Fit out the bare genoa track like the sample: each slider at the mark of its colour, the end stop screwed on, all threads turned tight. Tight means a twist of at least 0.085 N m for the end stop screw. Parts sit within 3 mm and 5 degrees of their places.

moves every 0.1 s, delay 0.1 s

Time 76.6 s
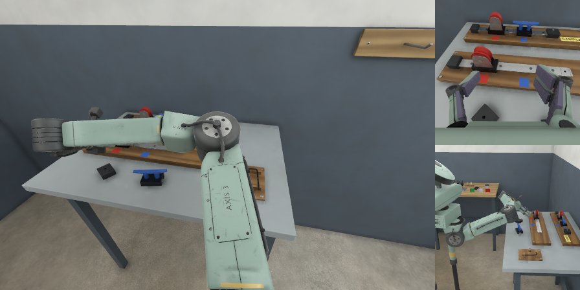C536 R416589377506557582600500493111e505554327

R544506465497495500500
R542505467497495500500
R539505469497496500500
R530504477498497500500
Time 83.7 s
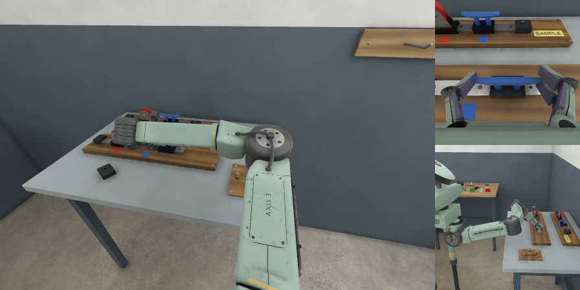C536 R442601397515562577598501480109e520562328

R462500507
R468500506
R479500504
R488500502
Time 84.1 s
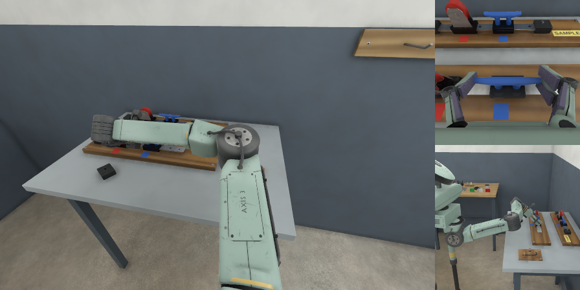C536 R428601400515562577598501480109e506563329

R496500501500499500500
hold
hold
hold
R500500500500500500510
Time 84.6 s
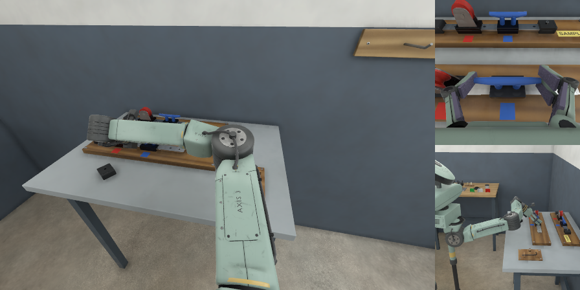C536 R427601400515562577598501481109e506563329

hold
hold
hold
hold
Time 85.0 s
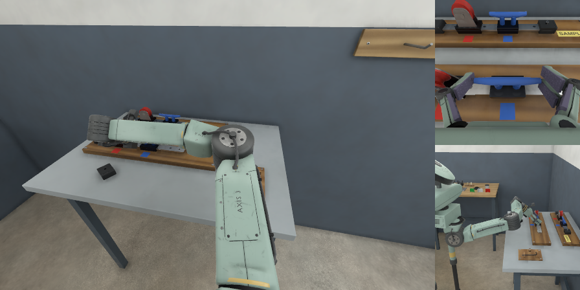C536 R427601400515562577598501481120e506563329

hold
R500497498
R499491496
R497483490500499500460
R493476483499495500460
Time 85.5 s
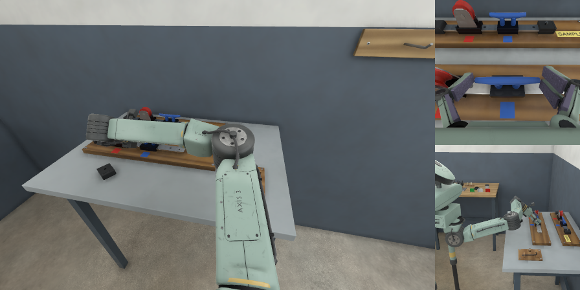C536 R427599399514562577598501481119e506562329

R487476476499489500460
R479481471498482500460
R472493468498475500460
R468503467498470501467
